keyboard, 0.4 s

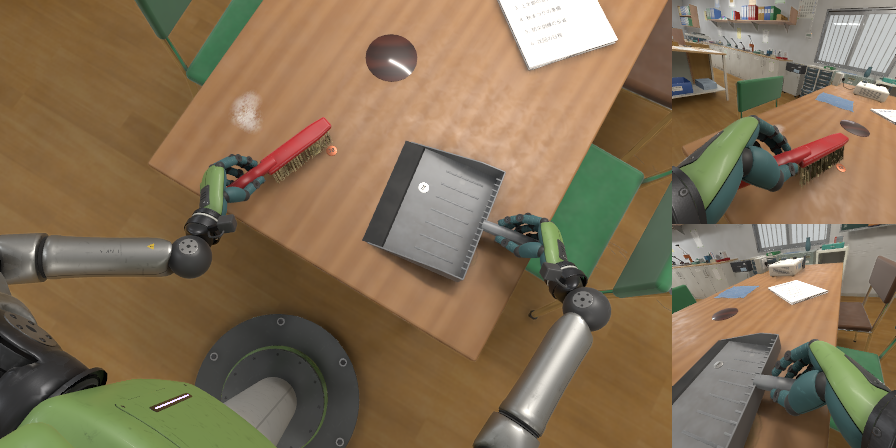R 330 1009 194, -61 74 30, 44 0 90, 15, tips 17 29 125, 29 59 126, 4 60 125, -12 53 121, -28 54 109. L -167 970 304, 62 65 43, 42 18 -89, 15, tips 19 -31 124, 21 -63 125, 5 -59 124, -12 -47 116, -21 -34 95. Camera 1798, -1 98 20, 100 1 0

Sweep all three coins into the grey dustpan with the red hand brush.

R> x15 index 0 -1 -1 little 1 0 0 L> d9 r1 s11 i4 q14 j5 x15
